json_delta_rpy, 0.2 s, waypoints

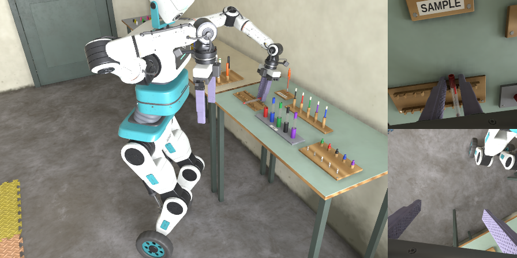R 338 -370 327, 0 0 -100, 0 100 0, 128. L 454 323 24, -19 -16 -97, 65 -76 0, 26. Base. Camera 592 -1340 890, -25 80 -54, 96 27 -4

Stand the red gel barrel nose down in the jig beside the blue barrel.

{"left": {"position": {"x": 0.0, "y": 0.1, "z": 0.2}, "grip": 0.07}}
